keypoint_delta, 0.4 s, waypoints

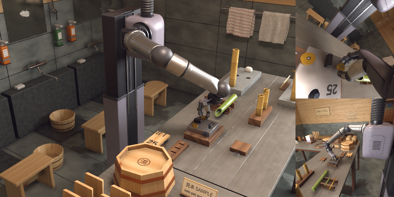R 257 805 1435, 0 100 0, -43 0 90, 20, tips 8 22 103, 20 54 105, 6 55 105, -9 36 47. Base. Camera 874, 0 44 90, 100 0 0

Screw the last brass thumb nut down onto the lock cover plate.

R500500499503501496498501504t502499500i500502500m500501500r500499501 B500500500
